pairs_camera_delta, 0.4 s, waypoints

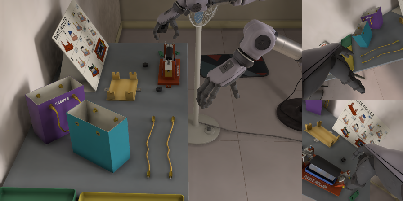R 67 -290 1974, 3 82 57, -100 -1 7, 42, tips 15 7 121, 24 85 121, 5 44 74, -11 40 66, -27 38 59. L 207 -9 1321, 3 82 57, 98 -14 14, 96, tips 15 12 123, 26 -105 124, 5 -106 125, -16 -106 122, -40 -102 103. Base. Camera 1041, -3 -82 -57

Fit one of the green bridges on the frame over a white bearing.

R: position x=-11 y=-33 z=+56 rotation rx=+0.3 ry=-0.9 rz=-0.4 grip=-21 thumb thumb_x=+1 thumb_y=+15 thumb_z=-12 index index_x=-1 index_y=-10 index_z=-11 middle middle_x=+0 middle_y=+0 middle_z=-1 ring ring_x=+0 ring_y=+0 ring_z=+0 little little_x=+0 little_y=+0 little_z=+0 | L: position x=+0 y=+0 z=+0 rotation rx=-0.1 ry=+0.0 rz=+0.0
